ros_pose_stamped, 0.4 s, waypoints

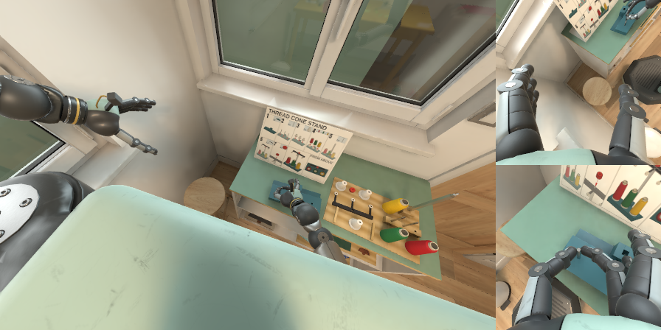R 453 -32 100, 61 40 -69, 57 -82 3, 4, tips 0 -11 145, 23 80 144, 0 11 147, -23 80 144. L 353 422 463, 56 -36 -75, -80 -49 -36, 126, tips 0 76 145, 23 -74 147, 0 -74 147, -23 -74 147. Base. Camera 115 24 837, 48 16 -86, 32 -95 0
right_pose: {position: {x: 0.4533, y: -0.0321, z: 0.1003}, orientation: {x: -0.876, y: -0.277, z: -0.381, w: 0.106}}
right_gripper: {position: 0.0043}
right_thumb: {thumb_x: 0.0000, thumb_y: -0.0113, thumb_z: 0.1448}
right_index: {index_x: 0.0230, index_y: 0.0799, index_z: 0.1437}
right_middle: {middle_x: 0.0000, middle_y: 0.0107, middle_z: 0.1470}
right_ring: {ring_x: -0.0230, ring_y: 0.0799, ring_z: 0.1437}
left_pose: {position: {x: 0.3534, y: 0.4222, z: 0.4631}, orientation: {x: 0.786, y: -0.507, z: 0.354, w: 0.001}}
left_gripper: {position: 0.1261}
left_thumb: {thumb_x: 0.0000, thumb_y: 0.0758, thumb_z: 0.1449}
left_index: {index_x: 0.0230, index_y: -0.0741, index_z: 0.1465}
left_middle: {middle_x: 0.0000, middle_y: -0.0741, middle_z: 0.1465}
left_ring: {ring_x: -0.0230, ring_y: -0.0741, ring_z: 0.1465}
base: {forward: 0.0000, left: 0.0000, turn_left: 0.000}

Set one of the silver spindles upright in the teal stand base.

right_pose: {position: {x: 0.4445, y: -0.0467, z: 0.1179}, orientation: {x: -0.876, y: -0.275, z: -0.382, w: 0.110}}
right_gripper: {position: 0.0083}
right_thumb: {thumb_x: 0.0000, thumb_y: -0.0146, thumb_z: 0.1448}
right_index: {index_x: 0.0230, index_y: 0.0799, index_z: 0.1436}
right_middle: {middle_x: 0.0000, middle_y: 0.0135, middle_z: 0.1471}
right_ring: {ring_x: -0.0230, ring_y: 0.0799, ring_z: 0.1436}
left_pose: {position: {x: 0.3535, y: 0.4222, z: 0.4631}, orientation: {x: 0.786, y: -0.507, z: 0.354, w: 0.000}}
base: {forward: 0.0001, left: 0.0002, turn_left: 0.000}
